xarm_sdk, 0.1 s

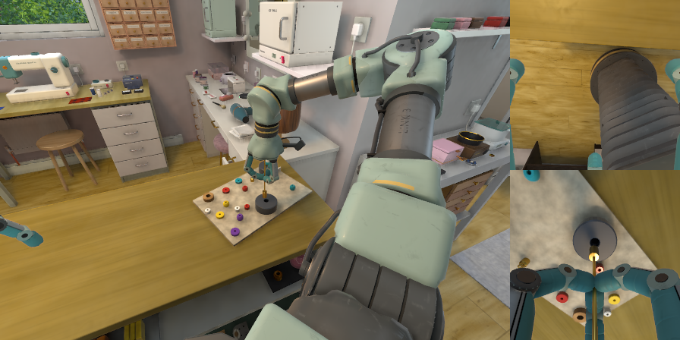R 338 -530 121, 1 0 -100, -4 100 0, 0, tips 0 -9 132, 7 4 132, -7 4 133. L 452 7 263, 0 0 -100, 0 -100 0, 142, tips 0 82 147, 71 -41 147, -71 -41 147. Head -57 36. Camera 73 -76 535, 44 -68 -59, -83 -55 0
right.set_servo_cartesian([337.9, -529.8, 120.6, 179.9, 0.4, -177.6])
right.set_gripper_position(1)
right.move_thumb(0.0, -8.7, 132.0)
right.move_index(6.9, 3.9, 132.4)
right.move_middle(-6.8, 3.5, 132.6)
left.set_servo_cartesian([452.0, 7.5, 262.6, -179.9, 0.1, 0.0])
left.set_gripper_position(850)
left.move_thumb(0.0, 82.0, 146.6)
left.move_index(71.1, -41.0, 146.5)
left.move_middle(-71.1, -41.0, 146.5)
head.move(-56.6, 35.8)

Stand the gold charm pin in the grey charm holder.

right.set_servo_cartesian([331.5, -532.9, 116.8, 180.0, 0.1, -177.6])
right.set_gripper_position(0)
right.move_thumb(0.0, -6.3, 130.6)
right.move_index(3.7, 2.1, 130.0)
right.move_middle(-2.9, 2.0, 129.3)
left.set_servo_cartesian([452.2, 7.6, 262.5, -179.9, 0.1, 0.0])
